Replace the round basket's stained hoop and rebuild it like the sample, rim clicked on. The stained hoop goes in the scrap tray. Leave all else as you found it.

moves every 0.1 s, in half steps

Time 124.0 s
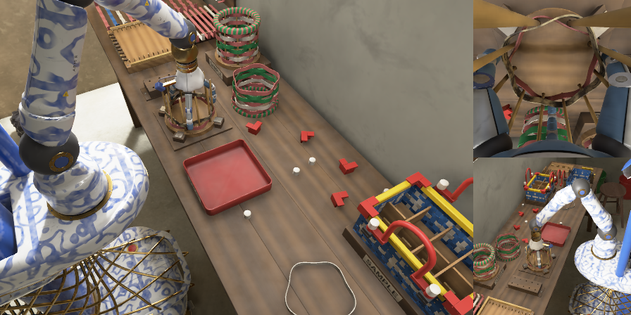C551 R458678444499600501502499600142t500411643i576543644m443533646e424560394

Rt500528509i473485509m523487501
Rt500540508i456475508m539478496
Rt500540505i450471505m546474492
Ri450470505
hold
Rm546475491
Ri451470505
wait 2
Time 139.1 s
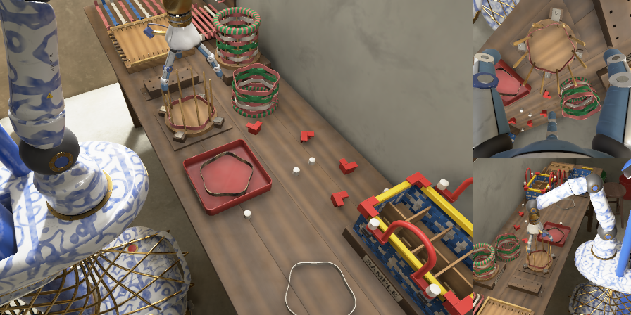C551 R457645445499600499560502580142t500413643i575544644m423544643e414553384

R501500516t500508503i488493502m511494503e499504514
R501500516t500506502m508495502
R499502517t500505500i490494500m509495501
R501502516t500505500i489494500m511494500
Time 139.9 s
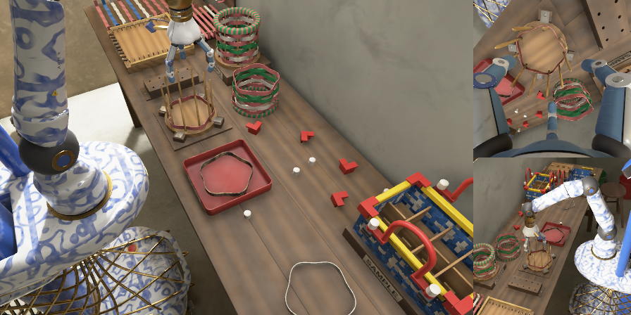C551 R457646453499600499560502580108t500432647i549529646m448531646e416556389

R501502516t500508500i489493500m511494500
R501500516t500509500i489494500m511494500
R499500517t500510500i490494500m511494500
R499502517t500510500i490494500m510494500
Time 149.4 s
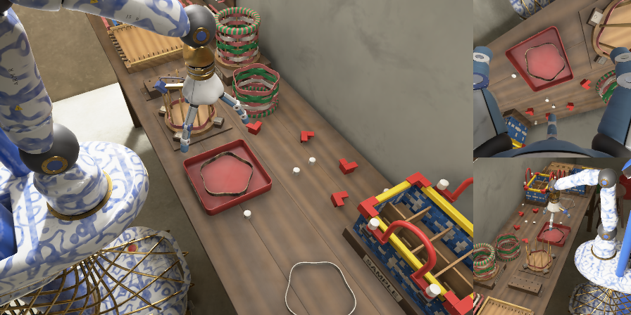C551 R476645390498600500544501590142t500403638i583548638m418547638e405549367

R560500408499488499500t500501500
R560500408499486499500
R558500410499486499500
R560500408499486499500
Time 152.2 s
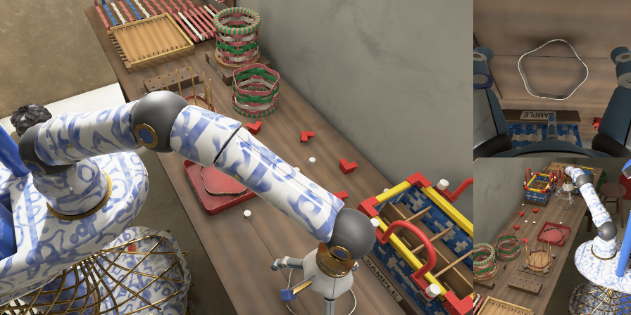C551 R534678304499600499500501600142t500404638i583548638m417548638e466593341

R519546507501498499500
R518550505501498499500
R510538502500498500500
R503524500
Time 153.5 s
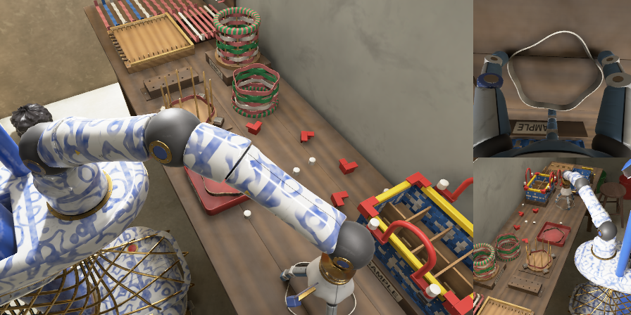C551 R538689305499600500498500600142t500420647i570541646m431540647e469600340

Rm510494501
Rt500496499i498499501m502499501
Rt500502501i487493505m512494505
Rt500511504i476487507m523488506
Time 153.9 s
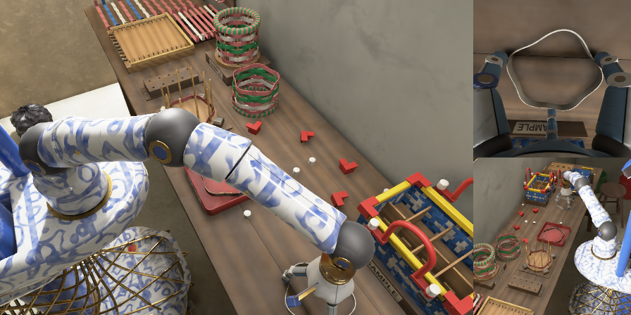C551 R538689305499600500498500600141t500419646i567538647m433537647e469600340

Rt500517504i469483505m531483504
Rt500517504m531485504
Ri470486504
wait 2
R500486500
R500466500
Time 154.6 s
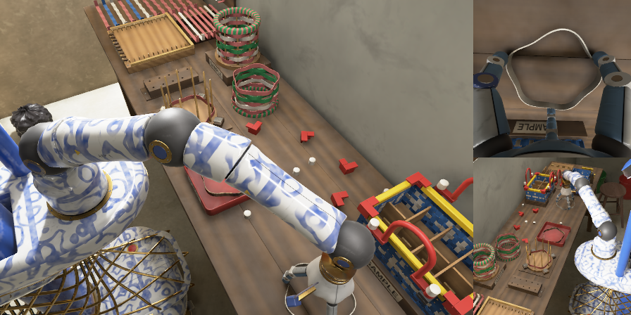C551 R538688305499600500498500600138t500420646i567536647m434536648e469600340

R500438500
R499416501
R495404507
R491400514
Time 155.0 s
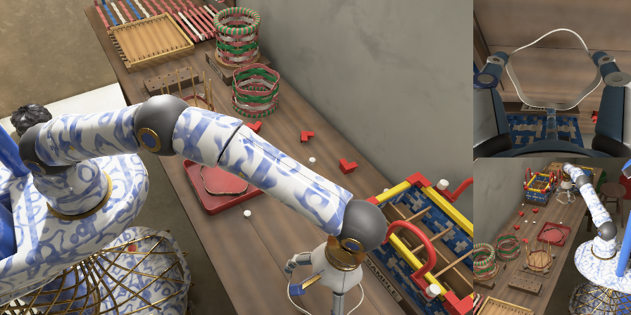C551 R538671305499600499498501600138t500420646i567536647m434536648e466593341

R483404529
R472412544500502500500
R463428560
R455444573501502501500
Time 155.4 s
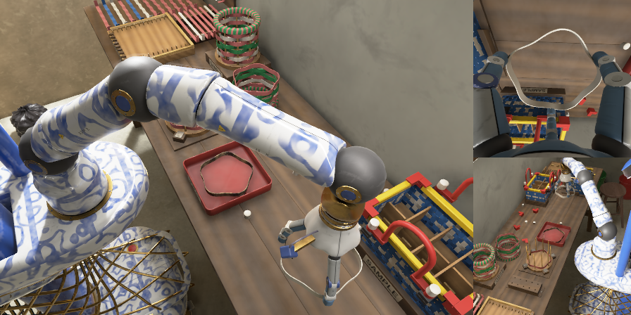C551 R532651314500600499499501600138t500420646i567536647m434536648e458579347

R452466581501502501500t500517504i469487504m530486504e450438556
R449482587501502501500
R447492591501504501500
R447498591
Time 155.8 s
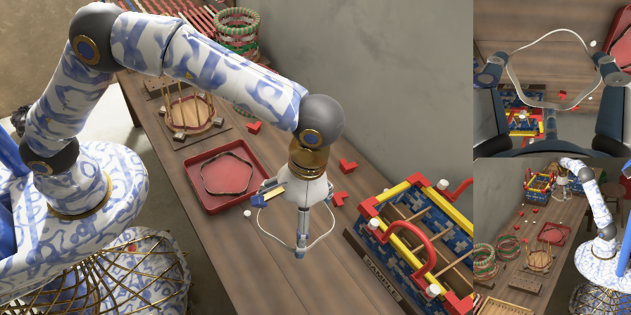C551 R521646333500600500501500600138t500420647i567537647m434536647e445565359

R447500591500502503500
R447500588
R447500588501502501500
R447500591501504501500
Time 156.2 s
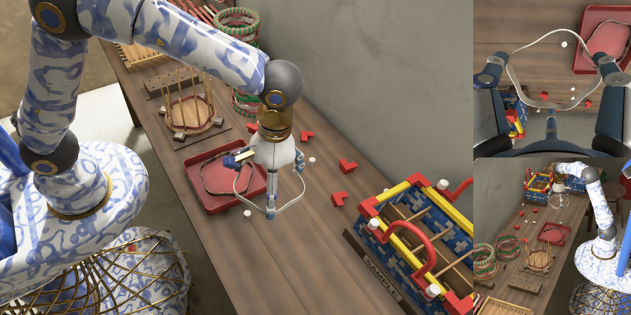C551 R509646353499600499503501600138t500420647i567537647m434536647e433557366

R447500591
R447500591501502501500
R446500589500504500500i470487504m531487504
R446500589
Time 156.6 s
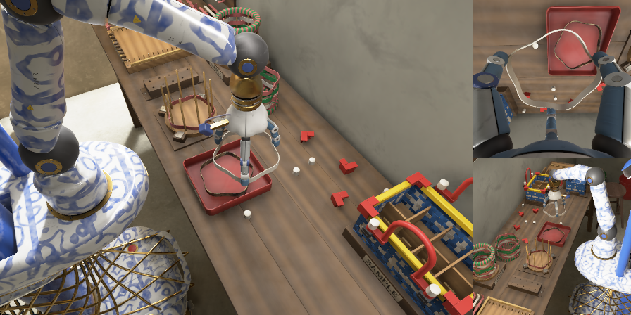C551 R497646373500600499506501600138t500420647i567537647m434536647e421553369

R446500589501502501500
R447498591
R449498589501502501500
R446500589501504501500
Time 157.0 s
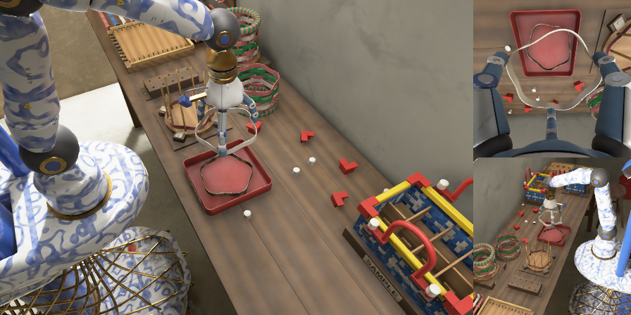C551 R485646393500600498507502600138t500420647i567537647m434536647e414551371

R446500589
R447500591501502501500
R449500589501502501500
R447500588501504501500
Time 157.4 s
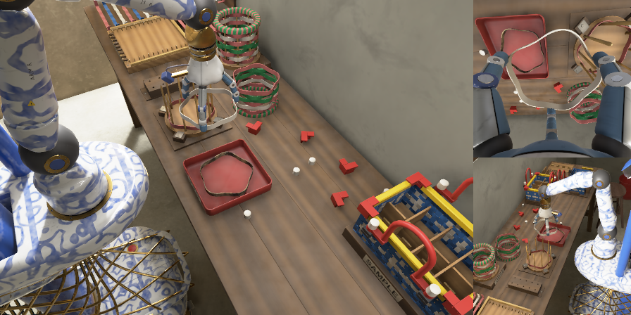C551 R473646413499600498509502600138t500420647i567537647m434536647e410551373

R447498588
R449498589501502501500
R447500588501502501500
R450500582t500517504i470488504
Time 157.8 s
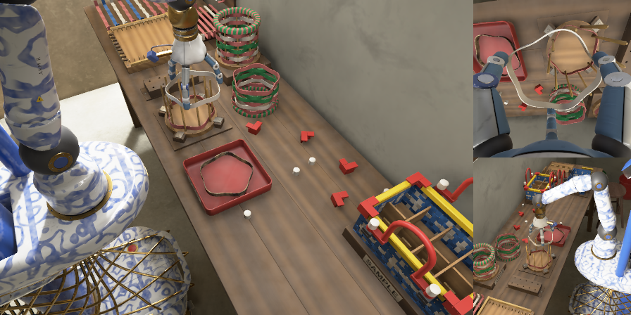C551 R461646432499600498512502599138t500420647i567537647m434536647e410551378

R461500565503502500500
R474500545
R488500522
hold
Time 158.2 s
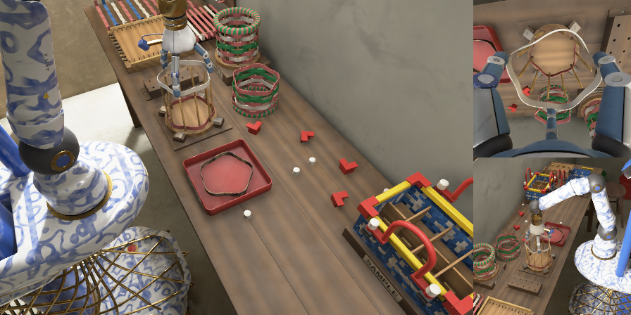C551 R455646443499600499513501599138t500420647i567537647m434536647e411552382

hold
hold
R500508497t500519504i467487503m534486503
R500518497499500501500t500521504i465486503m536485503
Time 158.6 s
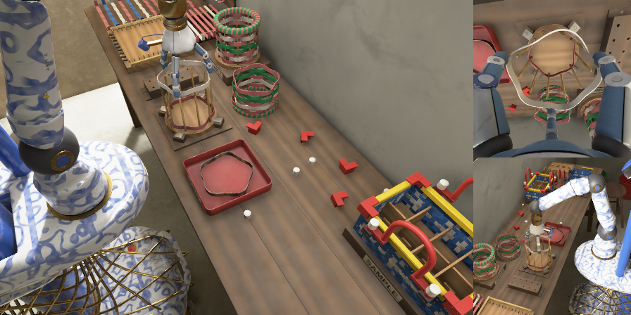C551 R455647443499600499513501599138t500421647i567537647m434536647e411552382

R500520497i465485503
R501518499m537484503
R501518499
R500522500
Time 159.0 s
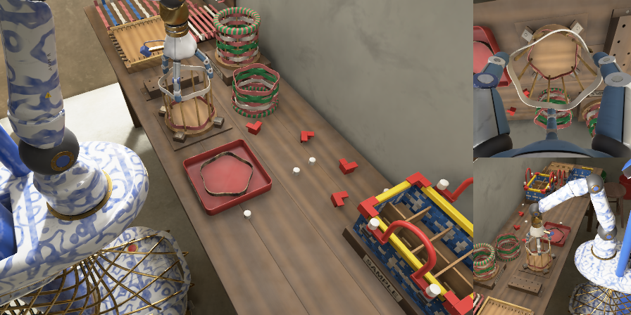C551 R455651442499600498513502599138t500421647i567537647m434537647e413553384

R500522500
R500520500
R500512500
Ri463486504
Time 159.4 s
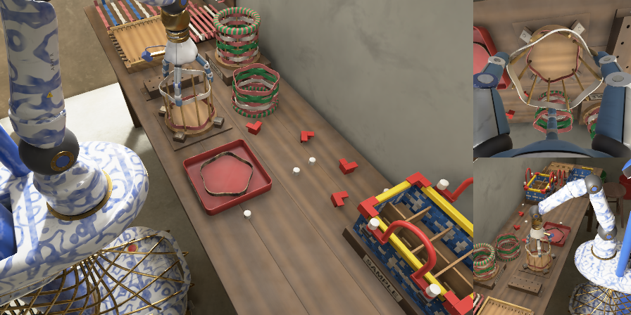C551 R455655442498600498512502599138t500421647i567537647m435538648e414554385

hold
hold
Rt500510503i481493504m518491504
R500504500500500497500t500499500i500500501m500500501
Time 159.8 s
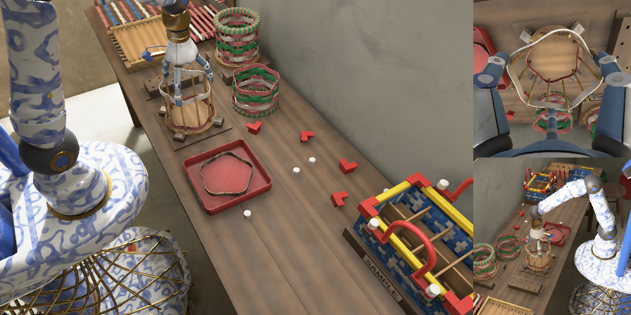C551 R455655442497600498512502599138t500421647i567537647m434538648e414554385

Ri501500500m499500500
R501502501t500499500i501501500m499501500
R503502503500498497500t500498500i501501500m499501500
R507500505501494499500t500498500i501501500m498501500
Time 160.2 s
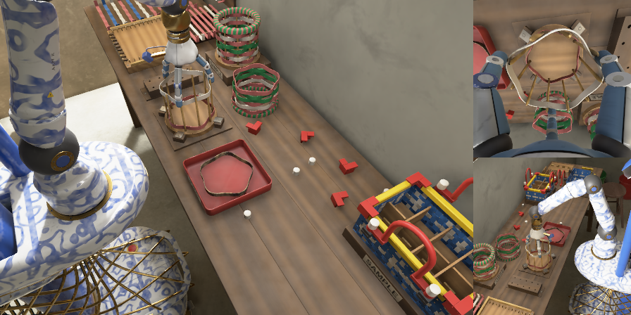C551 R455655442498600498511502599142t500418646i570538646m432539647e414554385

R510500508503490497500t500492497i507505497m493505497
R511500509503490497500t500486492i512509492m488507493
R510500508501490499500t500485489i515511488m487508491
R508502506503492500500t500492494i509506493
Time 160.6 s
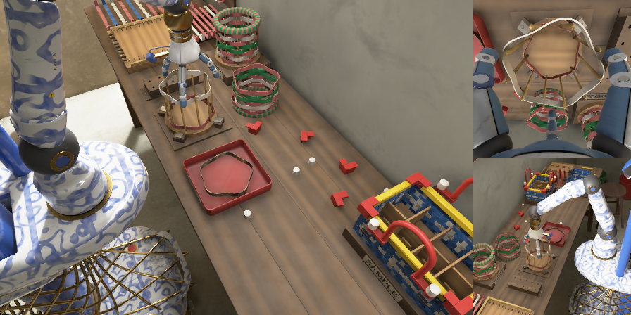C551 R457655444499600500504500600142t500406640i581546640m422545642e415554386

Rt500498498i503502497
R501500499500498500500
hold
Ri499500501
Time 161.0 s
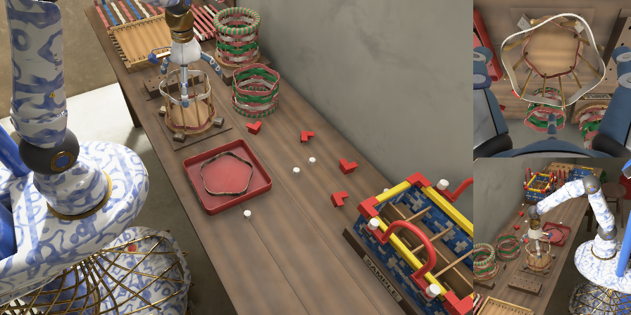C551 R458656445499600501502499600142t500403637i584548637m417548638e415554386

Rt500505503i497499502m503498502
R500500500501500499500t500510507i492496506m508495506
R500500500503500497500t500512508i489494508m511494508
R499500499502500496500t500511507i489494508m510494507
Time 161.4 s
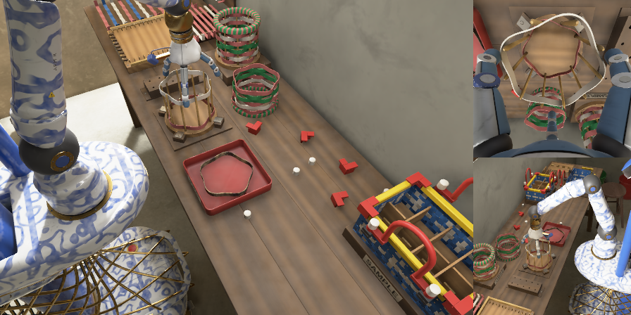C551 R458656444501600502502498600142t500413644i576544643m424544644e415554386

Rt500510503i489494505m510494504
Rt500497498i500499500m511494502
Rm510494501
Rm510494500
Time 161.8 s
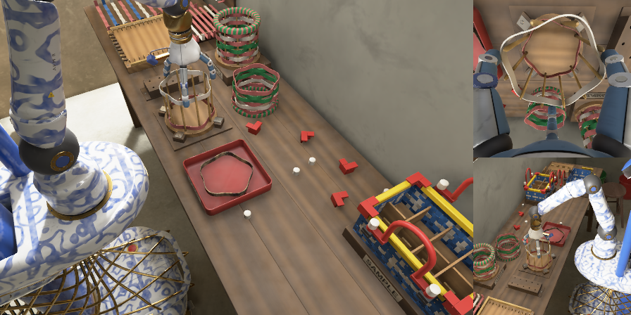C551 R458656444501600502501498600142t500412643i575543644m437536647e414554385

Rt500498499m510494500
Rm509495499
Rm510495499
Rt500513506i490495504m508496501
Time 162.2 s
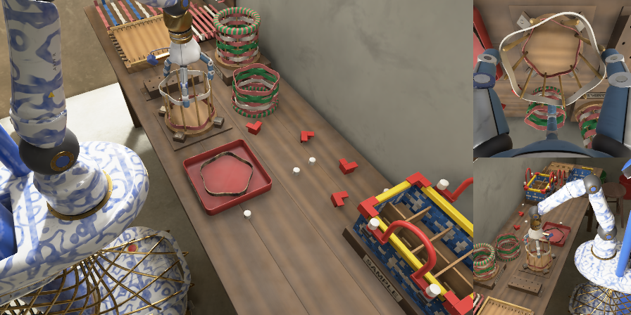C551 R458656445501600502502498600142t500411643i576543644m445532646e414554385

Rt500529509i470483508m527485500
Rt500543508i450472506m544475492
Rt500545506i445468503m551471487
Ri445468503
Ri445467503
Rm551473487
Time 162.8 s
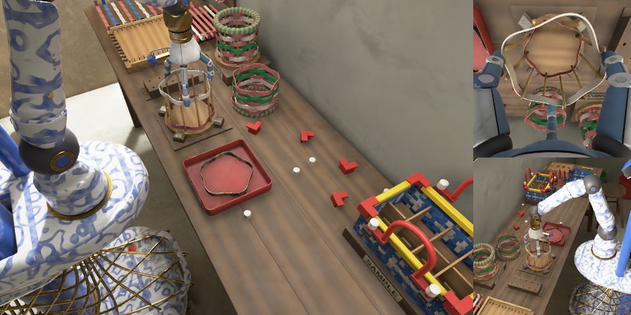C551 R458656444502600501501499600137t500418646i573543644m446531647e414554385

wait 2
R500500503503502497500
R503500503505502493500
R503504503503502494500
R501510501t500541505m551477487
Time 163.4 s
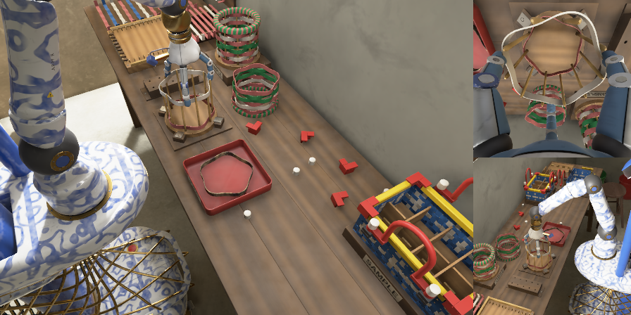C551 R458656444504600502501498600135t500419646i573543644m446529647e414554385

R503518503500500497500
R501522501
R501516501m550478487
hold
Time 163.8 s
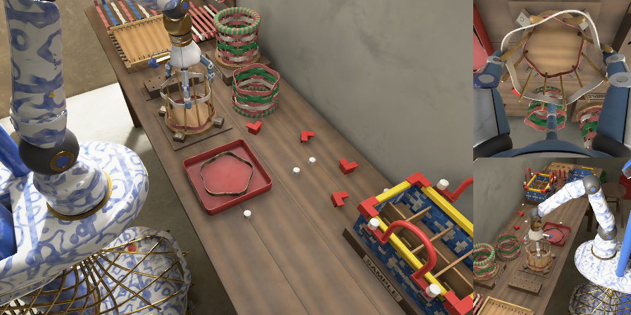C551 R458658444504600501501499600135t500419647i575543644m448529647e415554386

hold
hold
R503506500499502496500t500543505i439465502m553477485
R503510500t500544504i436463501m555476483
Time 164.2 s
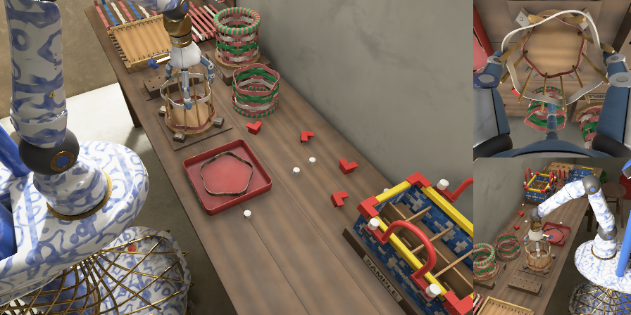C551 R459659444504600501501499600135t500419647i575543644m448530647e415555387

R503514500499500496500t500545504m555476483
R503520500
R501526501i435464501m555476482
R501530501
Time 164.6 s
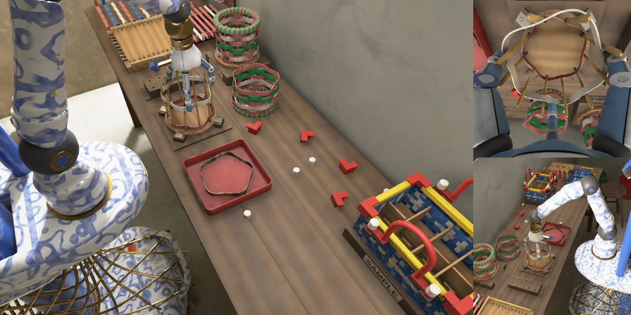C551 R459661444504600500501500600135t500420647i576543643m449530647e416555388

R501532501
R501532501t500543504i433464501
R501530501
R501528501
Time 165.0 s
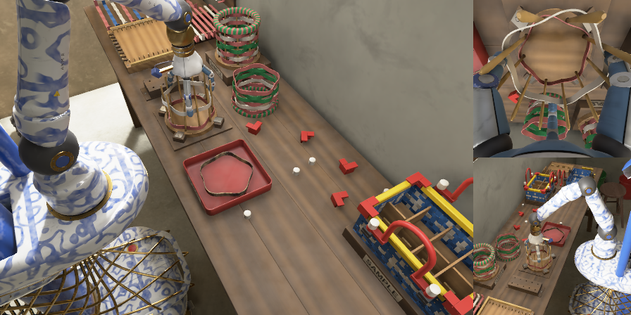C551 R459667444503600500501500600135t500420647i576543643m449531647e418557390

R501522501i432464500m555476482
hold
hold
hold
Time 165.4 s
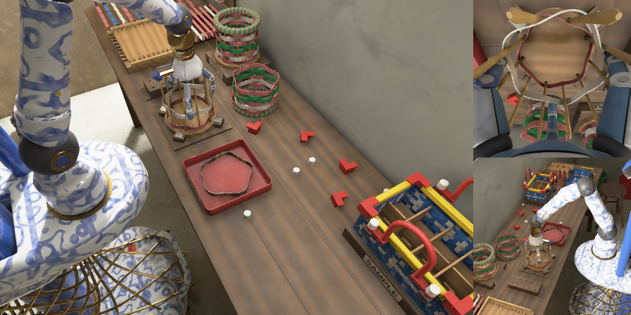C551 R459669444504600500501500600135t500420647i576543643m449531647e419557391

R504508502t501541504i431463500e491500508
R506514500
R504522502
R504528502t501541504i429464499
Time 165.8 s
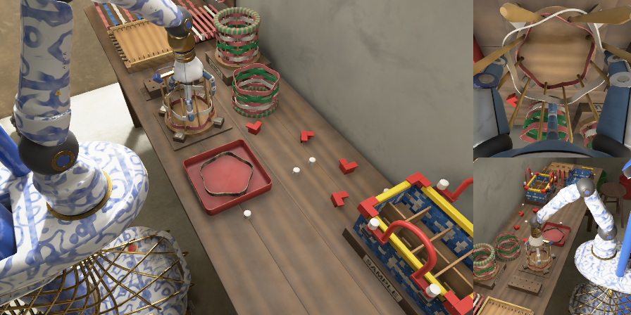C551 R459671444504600500501500600135t500420647i576543643m449531647e419558392

R503530503
R503530503
R503530500t501540504m555477482
R503530500
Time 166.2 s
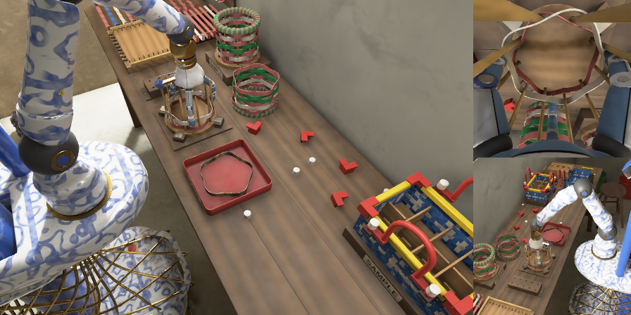C551 R459675444503600500501500600135t500420647i576543643m449531648e421559395

R501528501500502492500t501539504i428463499
R501524501502502490500
Rt501539505
Rt500548504i437465503m551469483
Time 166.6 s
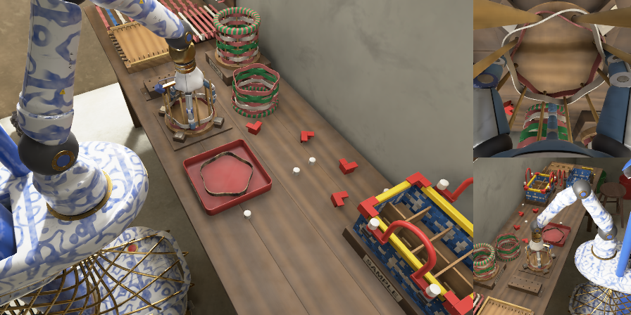C551 R459679444505600500501500600135t500420647i576543643m449531647e421560396

R504514502
hold
hold
R503518500500502494500
R503522500
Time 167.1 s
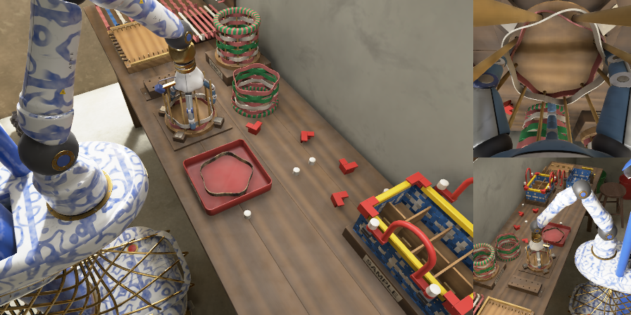C551 R459679444506600500500500600135t500420647i576543643m449529647e421560396

R503522500
hold
hold
R503512500
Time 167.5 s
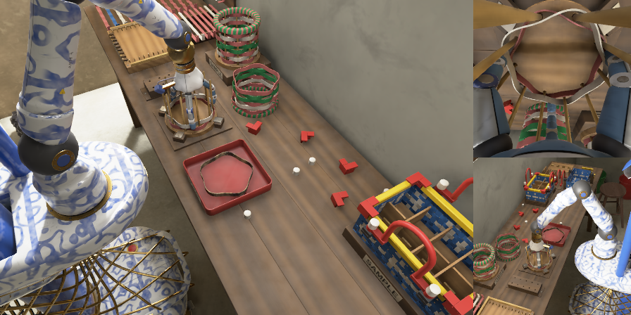C551 R459679444507600500501500600135t500420647i575544643m448528647e421560396

R503506500t500536505i453473507m541478491
Rt500512503i484491506m514492500
Rt500499500i501500500m499500500
Rt500499500i501501500m499500500
R501504499t500499500i500501499m498501500
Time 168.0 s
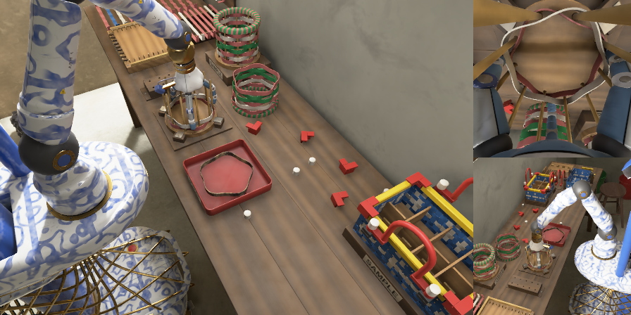C551 R459679444507600500501500600140t500418646i579545642m447529647e421560396

R501488499t500499500i500501499m498501500
R500466500t500496499i502502497m493504500
R500438500t500491495i510506492m484510500
R499418499t500487492i516509489m475516493
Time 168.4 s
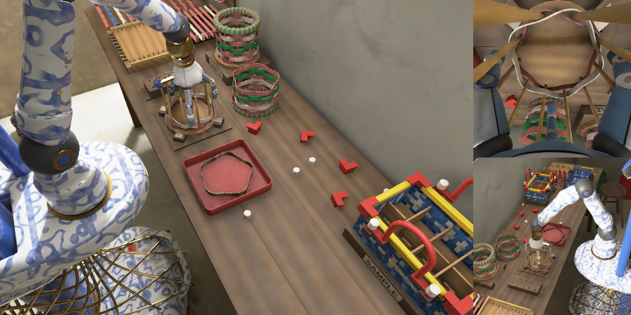C551 R459672444508600500501499600142t500414645i581547639m440533648e418557393

R499410499t500490493i513507491m477514490
R500408500i505503496
R500410500498500504500i499499501
R500422500498500510500i496498503m497502498
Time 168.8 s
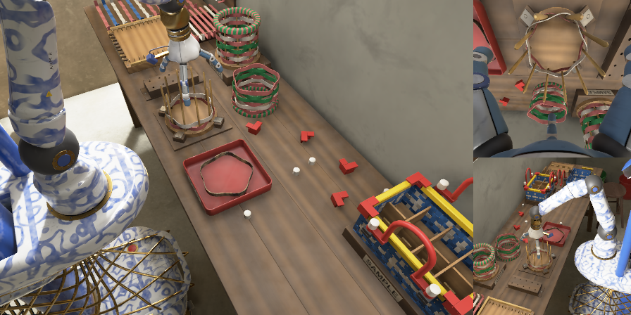C551 R459654444508600500501499600142t500404638i593554631m419546639e412553384

R503454500498500513500i496497502m499501499
R503482500499500511500t500501500i495497502
R501496501498500507500i496497502
Ri496498503
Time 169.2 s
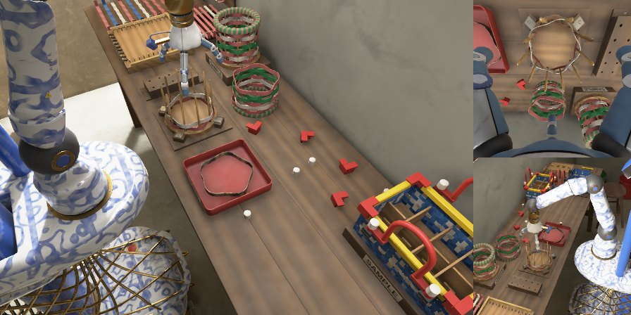C551 R459645444499600499501501600142t500404638i586550635m417548638e413553384

Ri497498503
hold
hold
hold
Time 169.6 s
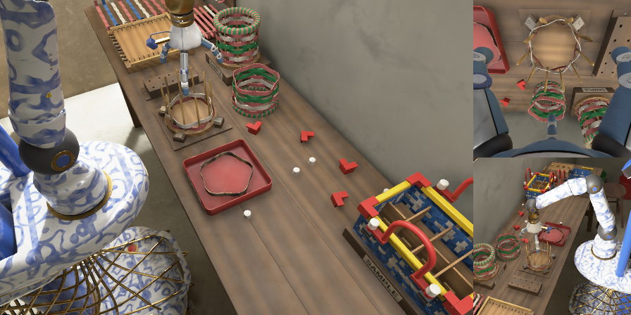C551 R459645444499600499501501600142t500404638i584548637m417548638e413553384

R499502493t500504503i496498503m505498503
R495502486t500509507i491495507m509495507
R494500484t500510507i490495507m510495507
R494500484t500511506i490495507m509495506
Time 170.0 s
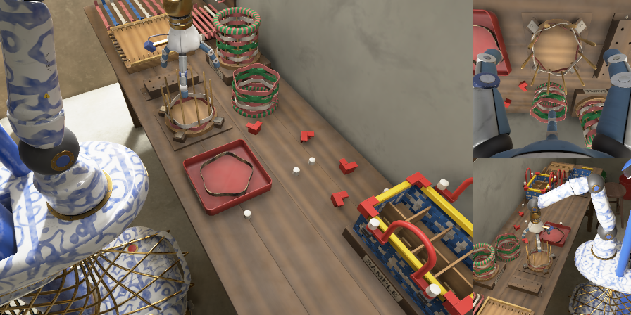C551 R458645442499600499502501600142t500413644i576544643m425544644e412553383

R494502484t500510503i490494504m510494504
R494502484t500508502i491494502m509494502
R494502487t500505501i491494501m509495501
R494500487t500503500i490494500m510494500
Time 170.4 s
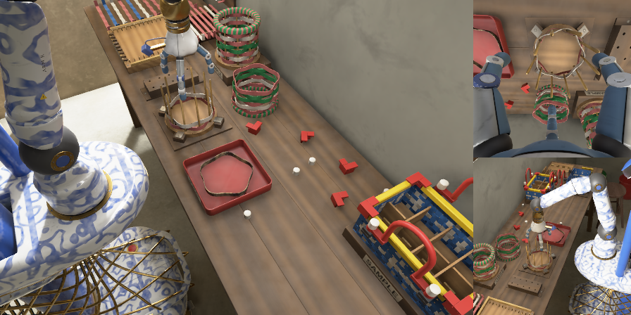C551 R457646438499600499501501600134t500423647i564537647m436537647e410552380

R494502484t500504500i489494500m510494500
R494502484t500508500i490494500m510494500
R495502486t500510500i490494500m510494500
R495500486t500510500i489494500m510494500
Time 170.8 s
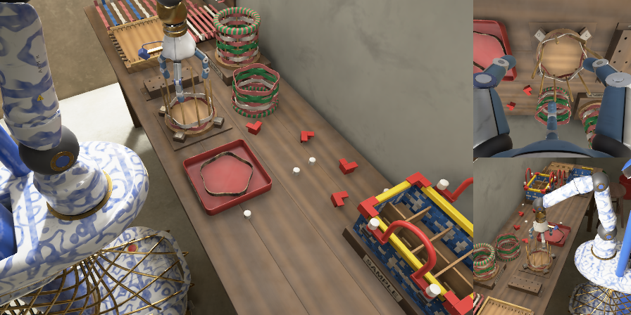C551 R456646435499600499501501600109t500432647i552530647m448530647e408551378

R494500484t500509500i489494500m510494500
R494502484t500508500i489494500m510494500
R495502486t500509500i489494500m510494500
R495502486t500509500i490494500m510494500
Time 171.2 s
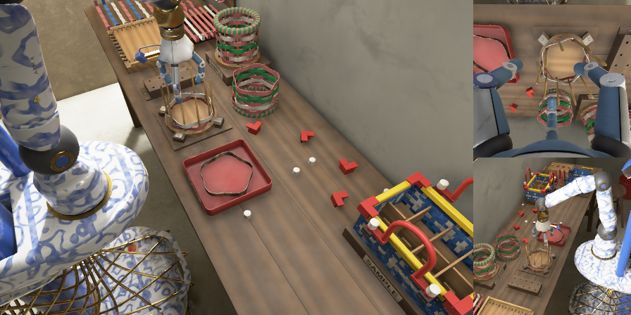C551 R454647432499600499501501600084t500443647i539523647m460523647e407550376

R494502484t500510500i490494500m510494500
R494500484t500510500i490494500m511494500
R494500484t500509500i489494500m511494500
R495502486t500512500i489494500m511494500
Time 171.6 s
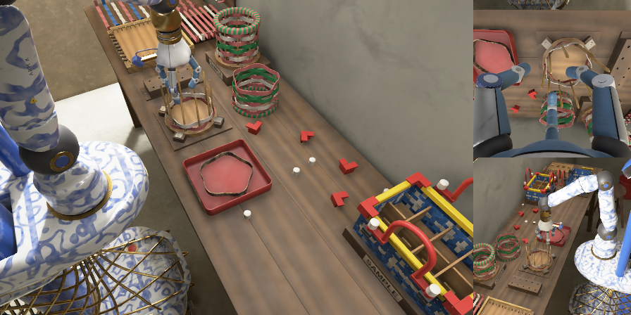C551 R453647428499600499501501600058t500454647i528516647m472516647e405550373

Rt500512500i489494500m511494500
Rt500512500i489494500m511494500
Rt500513500i489494500m511494500
Rt500513500i495497500m505497500
